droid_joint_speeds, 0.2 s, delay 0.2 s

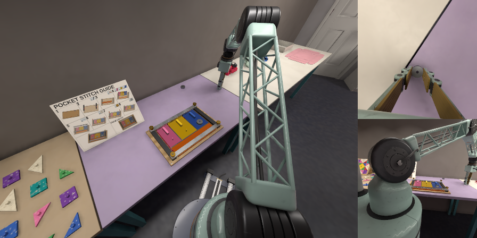R joints 23 62 59 0 59 106, 966 -403 31, 0 0 -100, -77 63 0, 38. Torso joints 37. Base. Head -13 48. Camera 58 192 705, 66 -15 -74, -23 -97 0

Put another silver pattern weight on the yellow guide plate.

[-0.07, -0.37, 0.57, 0.00, -0.20, 0.08, 1.00, 0.000, 0.000, 0.000, 0.00, 0.00, 0.00]
